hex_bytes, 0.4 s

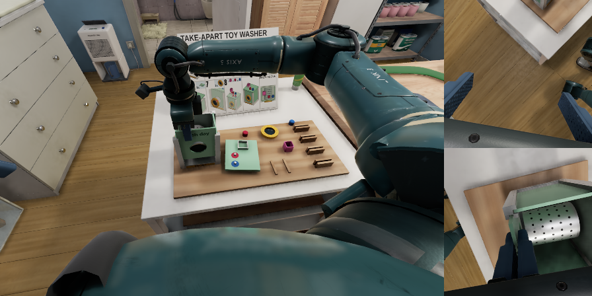R -94 369 368, 0 100 0, -16 0 99, 3. L -320 185 182, 9 93 36, 63 22 -74, 110. Base. Head -29 49. Camera 523, 0 75 66, 100 0 0

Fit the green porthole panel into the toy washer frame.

7FF800922800800800FFF800800800800800800000800800800800800
